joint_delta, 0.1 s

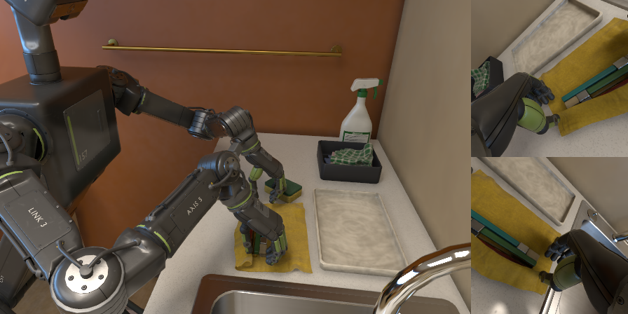R joints 67 34 -69 106 46 -88 62, 511 -107 951, -10 -1 -99, 99 5 -10, 29, tips 15 25 124, 21 69 125, 4 69 125, -13 68 122, -28 70 109. L joints 55 28 -54 107 36 -98 56, 508 102 952, -10 -1 -100, -100 0 10, 29, tips 15 -25 124, 21 -69 126, 4 -68 126, -13 -69 122, -28 -70 109. Torso joints 442. Base. Camera 538 -699 1483, -12 88 -46, 99 14 0

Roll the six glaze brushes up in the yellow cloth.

R498506501514488502508513t500493500i500506500m500506500r500508500l501508500 L497505497517484502507513t500507501i500493500m500493500r500493500l501492500 B500500500
